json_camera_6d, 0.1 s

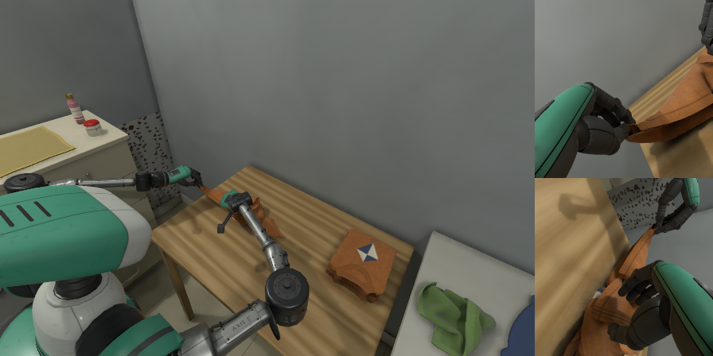R -123 132 1009, 28 44 86, -79 -40 46, 39, tips 15 20 124, 21 74 125, 4 74 125, -12 75 122, -27 77 109. L -301 27 1096, 45 43 78, -66 75 -4, 0, tips 14 -51 120, 24 -56 126, 4 -54 125, -12 -49 122, -28 -51 109. Base. Camera 812, 3 -78 -63
{"right": {"position": [-0.123, 0.132, 1.009], "rotation": [-0.545, 0.805, -0.235, -0.792, -0.402, 0.460], "gripper": 0.039, "thumb": [0.015, 0.020, 0.124], "index": [0.021, 0.074, 0.125], "middle": [0.004, 0.074, 0.125], "ring": [-0.012, 0.075, 0.122], "little": [-0.027, 0.077, 0.109]}, "left": {"position": [-0.301, 0.027, 1.096], "rotation": [0.603, 0.500, -0.622, -0.660, 0.750, -0.037], "gripper": 0.000, "thumb": [0.014, -0.051, 0.120], "index": [0.024, -0.056, 0.126], "middle": [0.004, -0.054, 0.125], "ring": [-0.012, -0.049, 0.122], "little": [-0.028, -0.051, 0.109]}, "base": [0.000, 0.000, 0.000]}

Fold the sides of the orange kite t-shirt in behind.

{"right": {"position": [-0.116, 0.138, 1.015], "rotation": [-0.545, 0.805, -0.234, -0.792, -0.402, 0.460], "gripper": 0.040, "thumb": [0.015, 0.019, 0.125], "index": [0.021, 0.074, 0.125], "middle": [0.004, 0.074, 0.125], "ring": [-0.012, 0.075, 0.122], "little": [-0.027, 0.077, 0.109]}, "left": {"position": [-0.301, 0.027, 1.096], "rotation": [0.602, 0.500, -0.622, -0.660, 0.750, -0.037], "gripper": 0.000, "thumb": [0.020, -0.072, 0.107], "index": [0.019, -0.035, 0.116], "middle": [0.005, -0.046, 0.121], "ring": [-0.012, -0.049, 0.122], "little": [-0.028, -0.051, 0.109]}, "base": [0.000, 0.000, 0.000]}
